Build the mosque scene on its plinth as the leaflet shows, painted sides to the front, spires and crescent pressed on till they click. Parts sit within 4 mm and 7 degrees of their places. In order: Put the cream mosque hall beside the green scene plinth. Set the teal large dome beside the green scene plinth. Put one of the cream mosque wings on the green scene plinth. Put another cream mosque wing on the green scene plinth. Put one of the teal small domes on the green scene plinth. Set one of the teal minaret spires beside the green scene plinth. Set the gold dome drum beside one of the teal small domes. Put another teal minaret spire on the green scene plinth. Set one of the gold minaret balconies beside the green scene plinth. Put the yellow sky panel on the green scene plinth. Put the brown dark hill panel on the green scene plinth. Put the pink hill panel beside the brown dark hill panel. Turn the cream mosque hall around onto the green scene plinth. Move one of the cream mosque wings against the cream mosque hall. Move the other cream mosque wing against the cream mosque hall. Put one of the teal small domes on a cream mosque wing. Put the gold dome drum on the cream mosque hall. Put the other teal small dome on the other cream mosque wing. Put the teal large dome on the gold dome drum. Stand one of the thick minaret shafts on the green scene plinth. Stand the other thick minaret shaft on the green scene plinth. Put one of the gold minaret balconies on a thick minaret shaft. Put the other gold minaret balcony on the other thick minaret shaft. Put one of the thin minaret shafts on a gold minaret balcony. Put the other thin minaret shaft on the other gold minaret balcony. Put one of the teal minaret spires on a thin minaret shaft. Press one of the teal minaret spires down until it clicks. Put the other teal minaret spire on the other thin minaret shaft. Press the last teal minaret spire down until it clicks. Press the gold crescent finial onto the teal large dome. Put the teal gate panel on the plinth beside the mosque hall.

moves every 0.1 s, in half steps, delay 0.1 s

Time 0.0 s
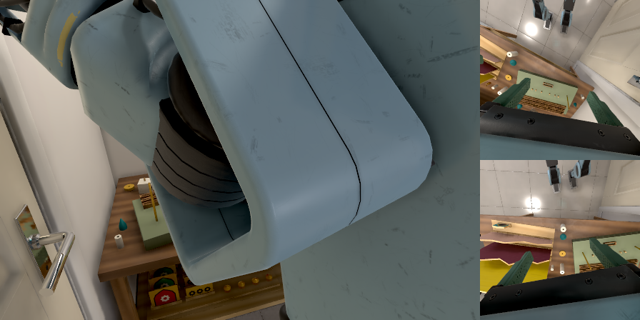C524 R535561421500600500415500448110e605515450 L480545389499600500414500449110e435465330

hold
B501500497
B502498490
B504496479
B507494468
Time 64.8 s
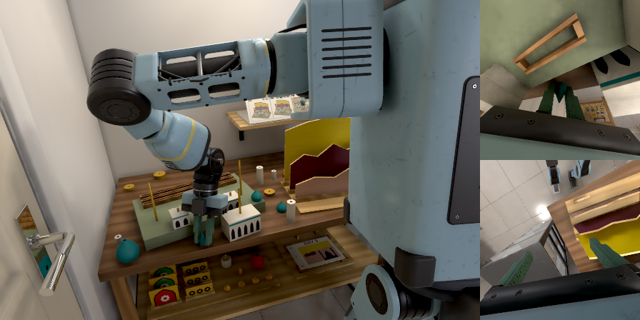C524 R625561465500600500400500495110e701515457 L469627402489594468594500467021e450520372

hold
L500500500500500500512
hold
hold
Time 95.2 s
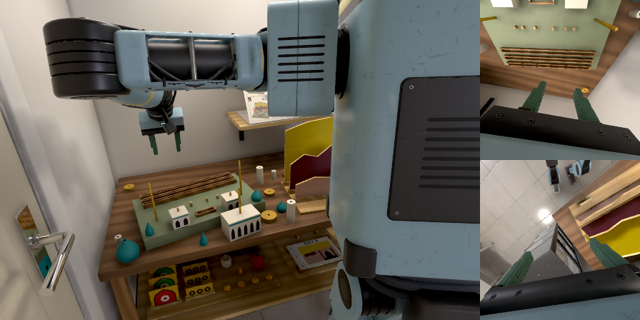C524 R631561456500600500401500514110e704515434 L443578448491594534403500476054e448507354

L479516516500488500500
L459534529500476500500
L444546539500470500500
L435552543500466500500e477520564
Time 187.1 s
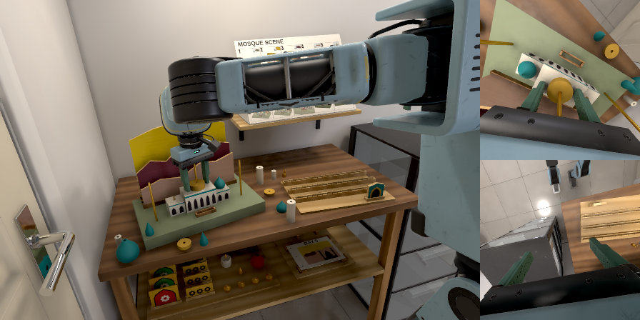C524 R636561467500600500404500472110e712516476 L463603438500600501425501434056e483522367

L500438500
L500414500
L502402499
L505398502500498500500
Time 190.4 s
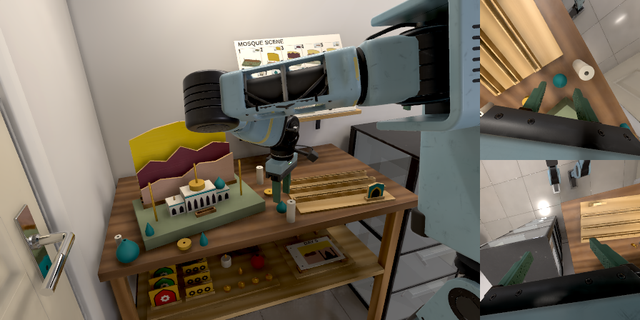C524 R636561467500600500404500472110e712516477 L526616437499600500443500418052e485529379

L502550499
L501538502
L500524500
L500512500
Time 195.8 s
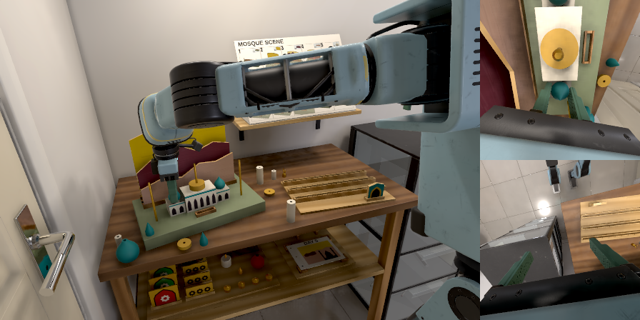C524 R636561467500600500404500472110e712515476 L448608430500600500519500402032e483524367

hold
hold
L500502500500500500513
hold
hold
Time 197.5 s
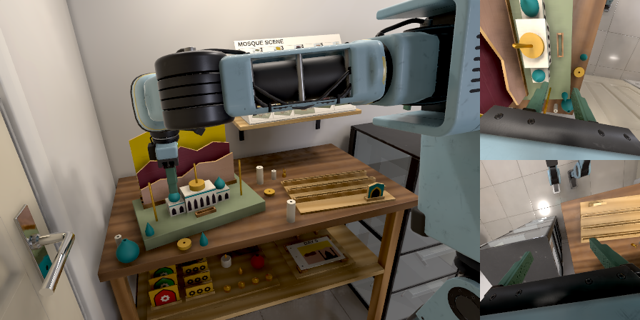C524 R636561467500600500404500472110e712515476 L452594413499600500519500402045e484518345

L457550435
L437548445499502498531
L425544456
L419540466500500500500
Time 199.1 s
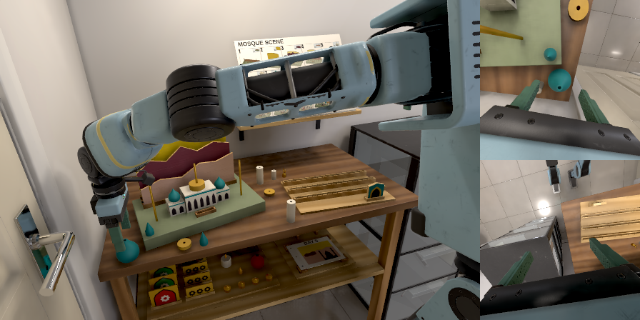C524 R636561467500600500404500472110e712516476 L422615395500600501519501402076e483525359

L498548501
L499540498498500501500
L499530498
L500518500
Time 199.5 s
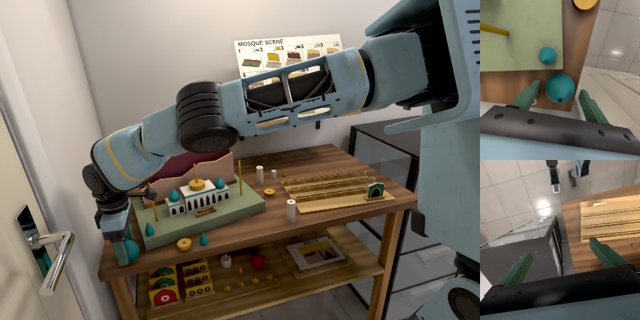C524 R636561467500600500404500472110e712516476 L422625395500600500519500402076e485534367

L501510502
L498504501
hold
L500500500
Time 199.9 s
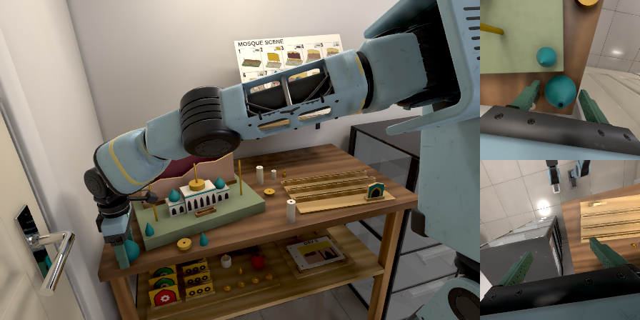C524 R636561467500600500404500472110e712516476 L422627395500600500519500402076e485535369

L500500500500500500460
L500500500500500500460
L500500500500500500460
L500500500500500500460
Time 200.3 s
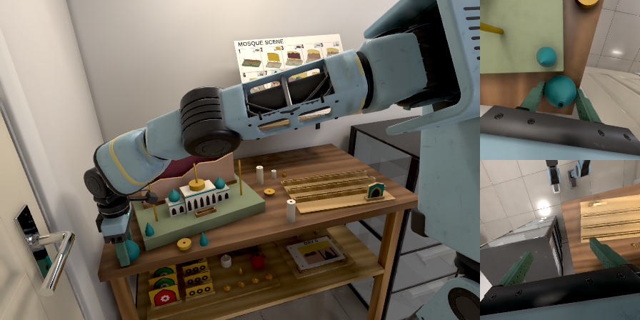C524 R636561467500600500404500472110e712516476 L422627395500600500519500402055e485535369

L500500500500500500490
L500500500500500500490
L500500500500500500490
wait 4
L500470500
L502438499
L502410499
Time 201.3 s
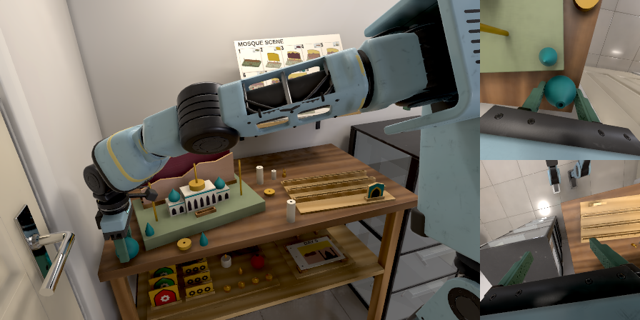C524 R636561467500600500404500472110e712516476 L422620395500600500519500402054e484530364

L505400502
L512396510501500497500
L521398518
L533406532
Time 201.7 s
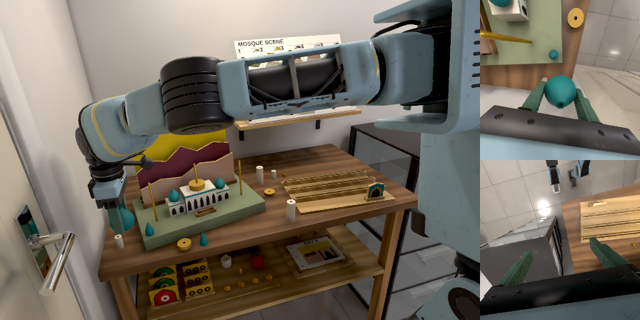C524 R636561467500600500404500472110e712516476 L424598397500600500519500402054e483520352

L545416546
L557434561
L565452568
L571468575
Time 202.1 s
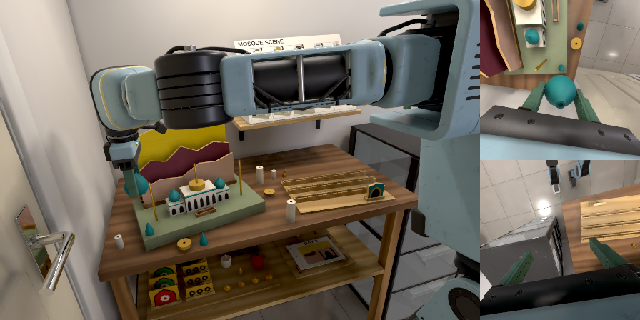C524 R636561467500600500404500472110e712516476 L436583409500600500519500402054e484517348

L573478579
L575484578
L574488576
L573490574e496490540
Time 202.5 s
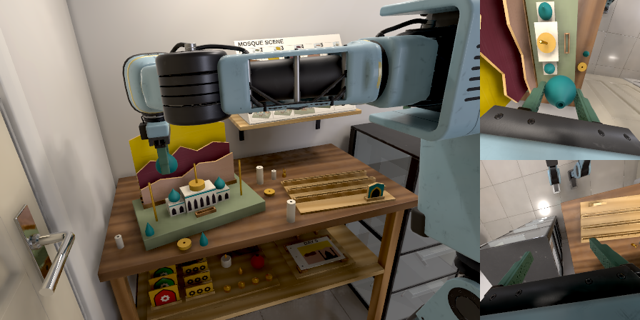C524 R636561467500600500404500472110e712516476 L452579426500600500519500402054e483517354

L566494569
L548506552
L532522531
L515518515
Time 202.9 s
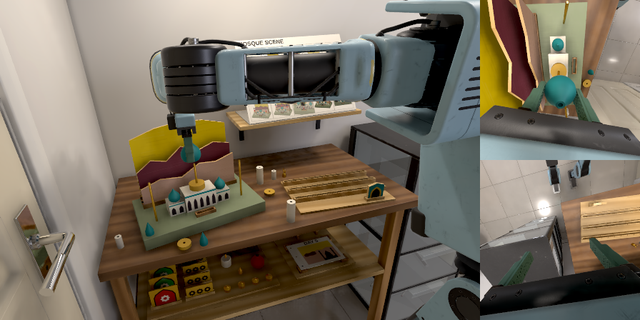C524 R636561467500600500404500472110e712516477 L463580437500600500519500402054e483516362

hold
hold
hold
L499502498
L496504497
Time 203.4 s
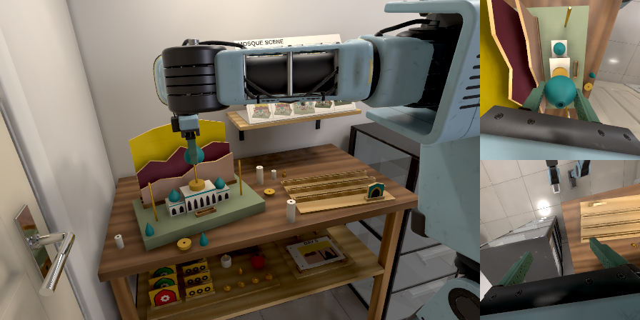C524 R636561467500600500404500472110e712516477 L463581438500600500519500402054e483516363

L495506496
L496508497
L500508500
L501508502
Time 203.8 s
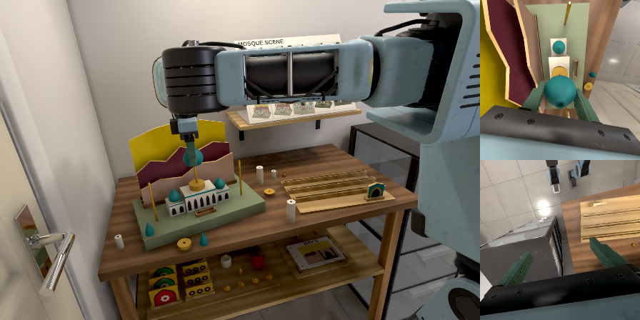C524 R636561467500600500404500472110e712516477 L463583437500600500519500402054e483517363

L500506500
L500506500
L499508498
L499508498
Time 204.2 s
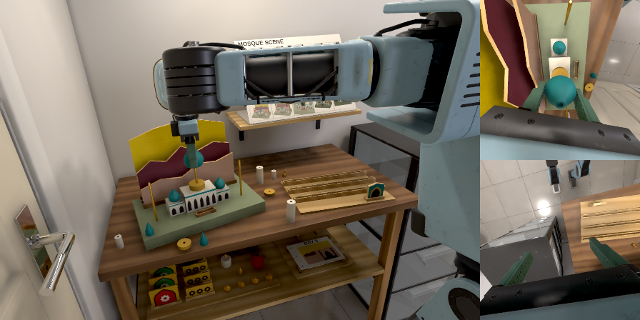C524 R636561467500600500404500472110e712516477 L463584437500600500519500402054e483517363

hold
L500502500
hold
L500500500
hold
L500514500
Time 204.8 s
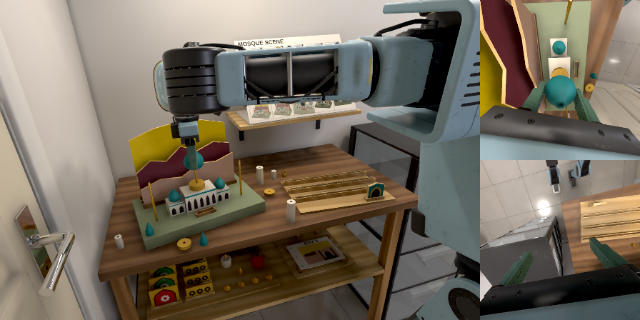C524 R636561467500600500404500472110e712516477 L463585437500600500519500402054e483517363

L500544500
L499560498
L499554498
L500538500
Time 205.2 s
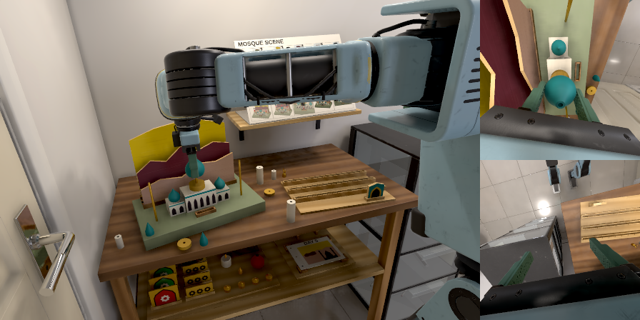C524 R636561467500600500404500472110e712516477 L463593437500600500519500402054e483519364

L500522500
L500510500
hold
hold
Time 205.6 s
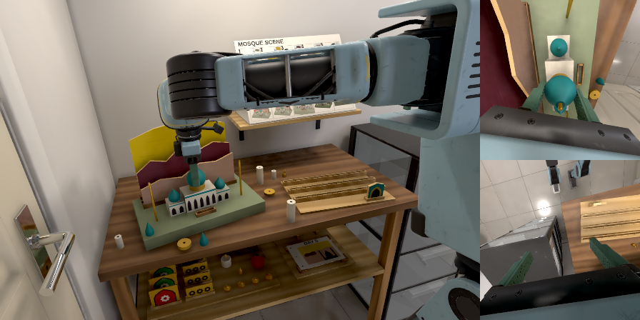C524 R636561467500600500404500472110e712516477 L463598437500600500519500402054e483520366

L499502498500500500512
hold
hold
hold
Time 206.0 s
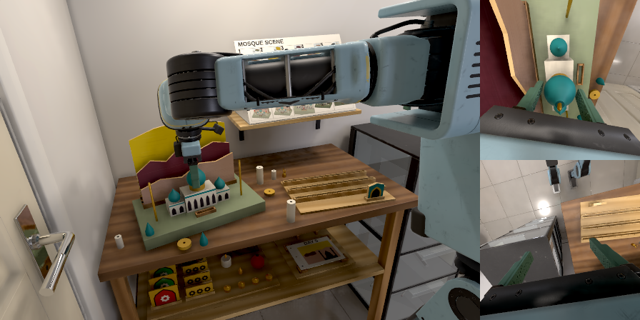C524 R636561467500600500404500472110e712516477 L463599437500600500519500402066e483520366

L500494500
L500470500
L501440502
L501416502501502502500
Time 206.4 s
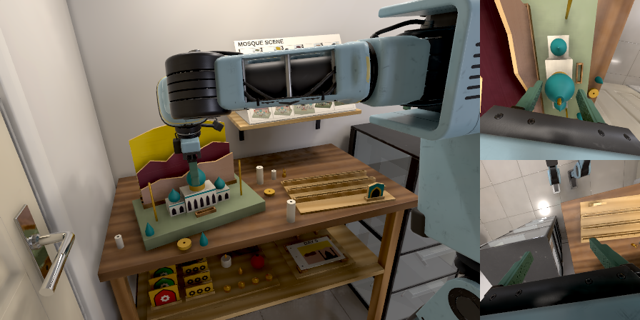C524 R636561467500600500404500472110e712516477 L463594437500600500519500402066e483520365

L502406499501508502500
L502410490502518504500
L507426483504530507500
L526466484505534509500
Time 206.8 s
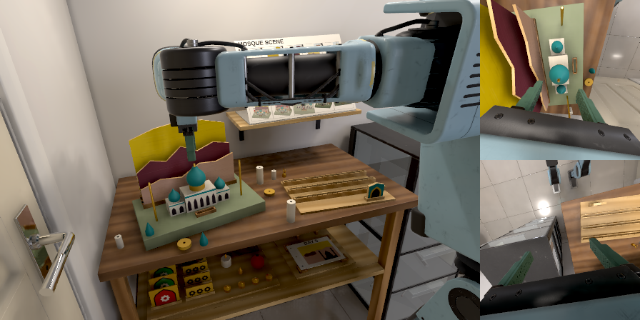C524 R636561467500600500404500472110e712516477 L463573435497600503506503400066e483516358

L543508496505534509500
L552534522503536510500
L554540546503536510500
L553542558505534509500e498500544
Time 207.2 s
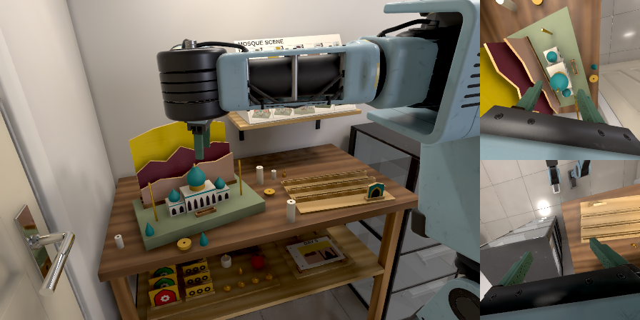C524 R636561467500600500404500472110e712516477 L474578439491599507479505402066e483517358

L551540559505534509500
L550538557505536509500
L550542557505536509500
L551542559506534508500
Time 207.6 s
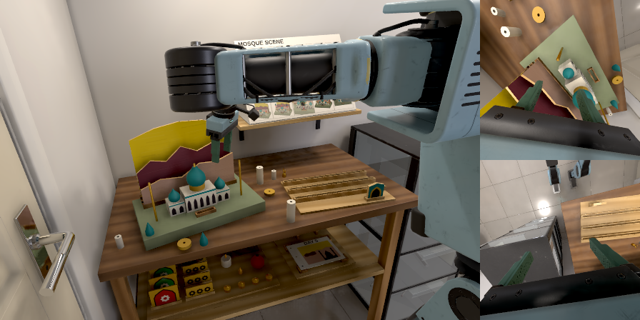C524 R636561467500600500404500472110e712516477 L485587452486598513454506412066e483518369

L551540559505534509500
L551540559505536509500
L551540559505536509478
L550540557505534509500
